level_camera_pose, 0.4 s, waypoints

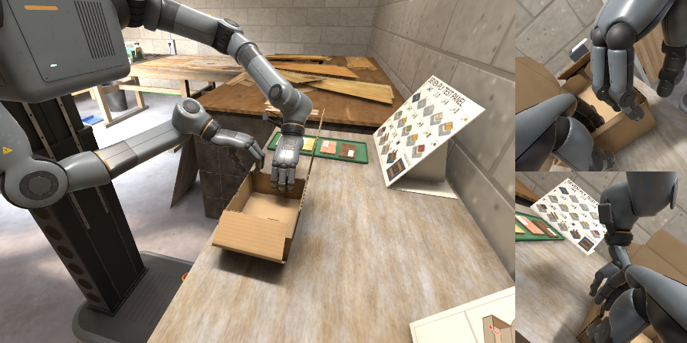R -21 371 614, 32 95 -6, 93 -32 -19, 30, tips 17 23 124, 26 70 125, 6 70 124, -15 70 121. L 66 405 580, 0 100 0, 26 0 97, 26, tips 16 -26 123, 25 -68 125, 6 -68 124, -14 -68 121. Base. Camera 454, 0 53 85, 100 0 0
R495593403532595494593468481030t500500500i500500500m500500500r500500500 L516601395500600500526500597026t500500500i500500500m500500500r500500500 B500500500

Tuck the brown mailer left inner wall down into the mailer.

R494598403527596495594472481028t500500501m500496502 L518588399500600500525500597027t500501500i500499500m500499500r500499500
